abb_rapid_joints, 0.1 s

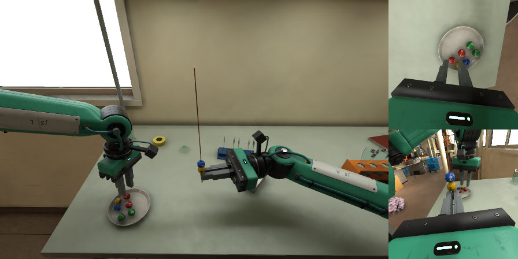R joints 62 50 -74 115 -25 39 -86, 473 -24 129, -18 98 -4, 98 18 4, 4. L joints 121 41 -126 117 -70 73 -47, 485 204 56, -12 5 -99, -93 36 12, 23. Torso joints 512. Base. Head 1 35. Camera 143 1 500, 82 1 -57, 1 -100 0
T_ROB_R: MoveAbsJ [62.3,50.2,-73.5,114.6,-24.6,39.0,-85.7], vmax, fine, tool0;
T_ROB_R: g_MoveTo 4.4;
T_ROB_L: MoveAbsJ [120.7,40.9,-125.9,116.7,-69.9,72.7,-47.3], vmax, fine, tool0;
T_ROB_L: g_MoveTo 23.0;
Set_torso [511.6];
Set_base [0.0,0.0,0.0];
Set_head [0.5,34.6];

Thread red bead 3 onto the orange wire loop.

T_ROB_R: g_MoveTo 0.0;
T_ROB_L: MoveAbsJ [120.6,40.5,-126.2,117.0,-70.7,72.4,-46.6], vmax, fine, tool0;
Set_base [0.0,0.2,0.0];
Set_head [0.7,34.7];
